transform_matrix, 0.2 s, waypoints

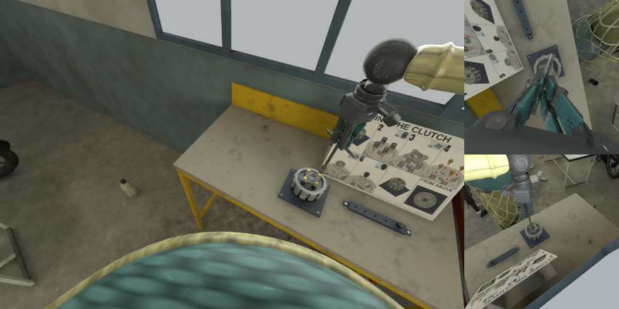R 576 -245 303, 0 0 -100, -53 85 0, 8. Base. Camera 126 11 728, 63 10 -77, 15 -99 0
matrix: -0.849 -0.529 -0.002 0.576 -0.529 0.849 -0.004 -0.245 0.004 -0.002 -1.000 0.303; gripper: 0.008
base: 0.000 0.000 0.000

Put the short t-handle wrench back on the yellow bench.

matrix: -0.522 -0.853 0.002 0.576 -0.853 0.522 -0.009 -0.245 0.007 -0.006 -1.000 0.302; gripper: 0.000
base: 0.000 0.000 0.001
